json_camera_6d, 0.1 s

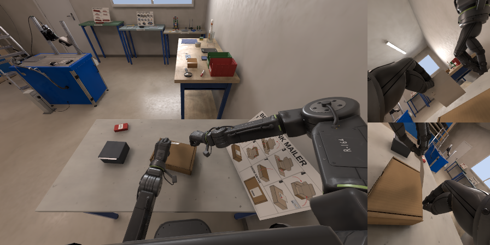R 52 119 659, -10 61 79, -76 -56 33, 0, tips 13 36 104, 18 44 106, 4 41 105, -10 42 102, -23 44 92. L -69 103 600, 16 -21 97, -11 97 22, 0, tips 12 -37 103, 14 -44 105, 3 -44 104, -10 -42 101, -23 -42 92. Base. Camera 701, 0 -68 -74
{"right": {"position": [0.052, 0.119, 0.659], "rotation": [-0.644, 0.564, -0.517, -0.758, -0.562, 0.332], "gripper": 0.000, "thumb": [0.013, 0.036, 0.104], "index": [0.018, 0.044, 0.106], "middle": [0.004, 0.041, 0.105], "ring": [-0.010, 0.042, 0.102], "little": [-0.023, 0.044, 0.092]}, "left": {"position": [-0.069, 0.103, 0.600], "rotation": [0.981, 0.143, -0.128, -0.112, 0.968, 0.224], "gripper": 0.000, "thumb": [0.012, -0.037, 0.103], "index": [0.014, -0.044, 0.105], "middle": [0.003, -0.044, 0.104], "ring": [-0.010, -0.042, 0.101], "little": [-0.023, -0.042, 0.092]}, "base": [0.000, 0.000, 0.000]}

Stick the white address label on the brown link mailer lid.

{"right": {"position": [0.052, 0.119, 0.660], "rotation": [-0.644, 0.564, -0.517, -0.758, -0.562, 0.332], "gripper": 0.000, "thumb": [0.013, 0.040, 0.103], "index": [0.018, 0.040, 0.105], "middle": [0.004, 0.040, 0.105], "ring": [-0.010, 0.042, 0.102], "little": [-0.023, 0.045, 0.092]}, "left": {"position": [-0.036, 0.110, 0.616], "rotation": [0.978, 0.157, -0.140, -0.123, 0.967, 0.224], "gripper": 0.000, "thumb": [0.014, -0.051, 0.097], "index": [0.017, -0.029, 0.098], "middle": [0.004, -0.039, 0.102], "ring": [-0.010, -0.042, 0.101], "little": [-0.023, -0.042, 0.092]}, "base": [0.000, 0.000, 0.000]}
